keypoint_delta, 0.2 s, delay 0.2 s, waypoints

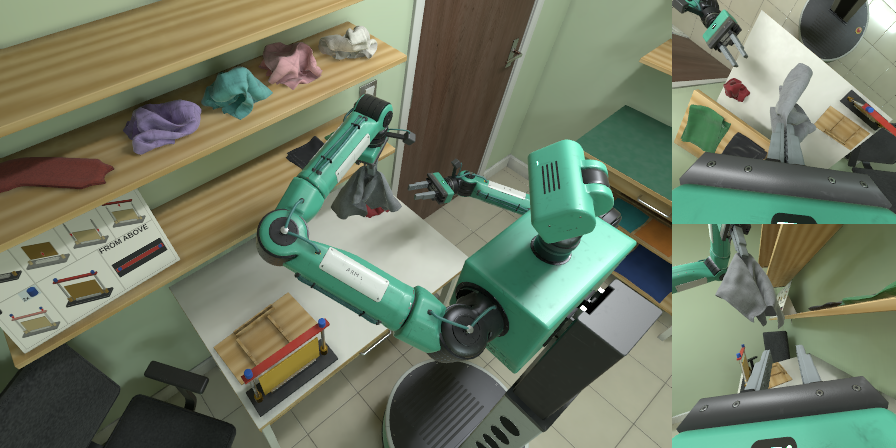R 255 1067 1009, -92 -17 -34, -35 1 94, 36. L 92 825 865, 5 99 13, -43 14 -89, 2. Base. Camera 1405, -1 77 63, 100 1 0

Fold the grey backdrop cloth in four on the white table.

R501500500499501500499500500 L501500496505498502510500488 B500500500
